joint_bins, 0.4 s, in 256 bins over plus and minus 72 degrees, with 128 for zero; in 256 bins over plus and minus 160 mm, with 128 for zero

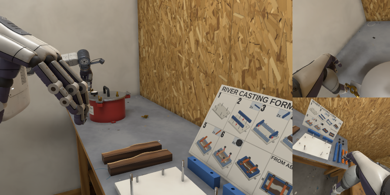R joints -37 71 81 123 89 -98 14, 343 -481 347, 0 0 -100, 100 0 0, 96, tips 15 -12 123, 21 106 124, 4 106 125, -13 107 122, -28 104 102. L joints 123 118 -117 110 41 -94 83, 280 686 154, 0 -1 -100, 3 -100 1, 42, tips 11 -6 124, 15 -81 125, 6 -43 74, -10 -41 66, -21 -39 60. Torso joints 695. Camera 457 -822 450, 11 96 -24, 99 -12 -2

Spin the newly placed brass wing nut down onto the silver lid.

128 128 128 128 128 128 128 255 128 128 128 128 128 128 128 128 128 128 128 128 128 128 128 132 120 121 127 130 126 136 82 130 124 129 128 128 128 128 128 128 128 128 128 128 128 128 128
